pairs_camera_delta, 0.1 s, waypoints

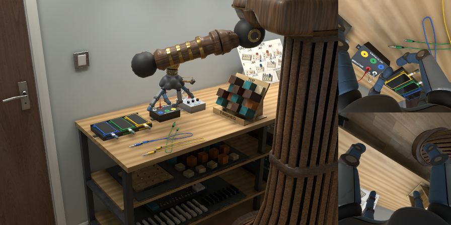R 890 -285 2313, 1 92 39, -93 15 -34, 195, tips 0 -110 179, 109 0 179, 0 109 179, -109 0 179. L 12 -37 2179, -2 91 41, 61 33 -72, 20, tips 0 20 163, 146 0 157, 0 -20 163, -146 0 157. Base. Camera 938, -1 -92 -39

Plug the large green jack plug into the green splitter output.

R: position x=+0 y=+0 z=+0 rotation rx=+0.1 ry=+0.0 rz=+0.0 thumb thumb_x=+0 thumb_y=+0 thumb_z=+0 index index_x=+0 index_y=+0 index_z=+0 middle middle_x=+0 middle_y=+0 middle_z=+0 ring ring_x=+0 ring_y=+0 ring_z=+0 | L: position x=+7 y=+29 z=+0 rotation rx=+0.8 ry=-19.4 rz=-7.2 grip=+1 thumb thumb_x=+0 thumb_y=+0 thumb_z=+0 index index_x=+0 index_y=+0 index_z=+0 middle middle_x=+0 middle_y=+0 middle_z=+0 ring ring_x=-1 ring_y=+0 ring_z=-1 | base forward=+0 left=+0 turn_left=+0.0
